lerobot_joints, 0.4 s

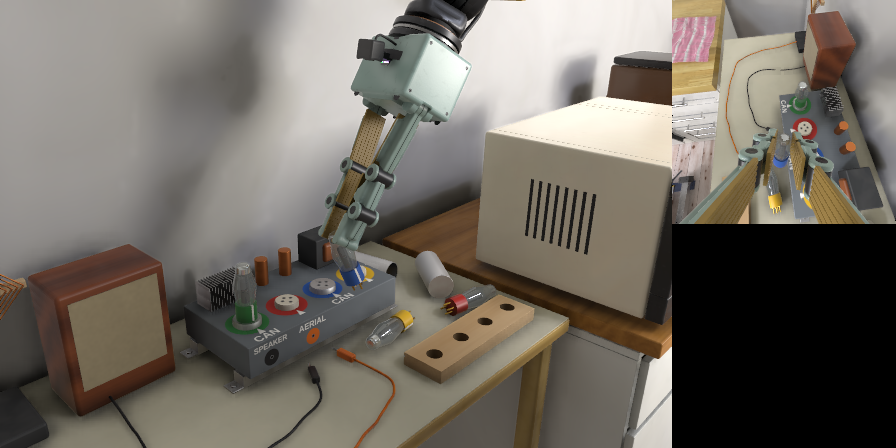R joints -15 47 97 55 38 -105, 837 397 170, 4 53 -85, 97 -24 -10, 22. Torso joints 145. Base. Camera 319 905 469, 67 -64 -38, -69 -72 -1
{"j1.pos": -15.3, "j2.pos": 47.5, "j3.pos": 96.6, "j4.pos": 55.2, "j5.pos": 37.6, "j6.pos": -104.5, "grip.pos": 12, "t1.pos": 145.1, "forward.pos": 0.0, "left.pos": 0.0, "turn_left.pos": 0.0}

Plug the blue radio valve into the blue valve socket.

{"j1.pos": -9.0, "j2.pos": 52.1, "j3.pos": 95.3, "j4.pos": 73.9, "j5.pos": 48.1, "j6.pos": -133.1, "grip.pos": 7, "t1.pos": 145.2, "forward.pos": 0.0, "left.pos": 0.2, "turn_left.pos": 0.0}
